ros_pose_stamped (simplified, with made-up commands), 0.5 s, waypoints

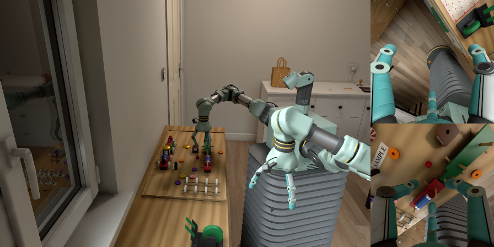R 356 -408 902, 0 1 -100, -99 14 0, 60, tips 0 -38 147, 33 18 147, -33 19 147. L 363 398 1131, 0 0 -100, 85 -52 0, 142, tips 0 82 147, 71 -41 147, -71 -41 147. Base. Camera 849 1094 1697, -23 -89 -39, -97 25 0
right_pose: {position: {x: 0.3558, y: -0.4083, z: 0.9025}, orientation: {x: -0.657, y: 0.754, z: 0.002, w: 0.004}}
right_gripper: {position: 0.0596}
right_thumb: {thumb_x: 0.0000, thumb_y: -0.0378, thumb_z: 0.1467}
right_index: {index_x: 0.0328, index_y: 0.0185, index_z: 0.1467}
right_middle: {middle_x: -0.0329, middle_y: 0.0190, middle_z: 0.1469}
left_pose: {position: {x: 0.3633, y: 0.3984, z: 1.1314}, orientation: {x: 0.872, y: 0.489, z: -0.001, w: 0.001}}
left_gripper: {position: 0.1421}
left_thumb: {thumb_x: 0.0000, thumb_y: 0.0820, thumb_z: 0.1466}
left_index: {index_x: 0.0711, index_y: -0.0411, index_z: 0.1465}
left_middle: {middle_x: -0.0711, middle_y: -0.0410, middle_z: 0.1465}
base: {forward: 0.0000, left: 0.0000, turn_left: 0.000}

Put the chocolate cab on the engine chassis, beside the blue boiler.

right_pose: {position: {x: 0.3650, y: -0.5242, z: 0.8755}, orientation: {x: -0.747, y: 0.665, z: -0.002, w: 0.001}}
right_gripper: {position: 0.0599}
right_thumb: {thumb_x: 0.0000, thumb_y: -0.0380, thumb_z: 0.1467}
right_index: {index_x: 0.0331, index_y: 0.0185, index_z: 0.1467}
right_middle: {middle_x: -0.0331, middle_y: 0.0192, middle_z: 0.1469}
left_pose: {position: {x: 0.3635, y: 0.3981, z: 1.1315}, orientation: {x: 0.872, y: 0.489, z: -0.001, w: 0.001}}
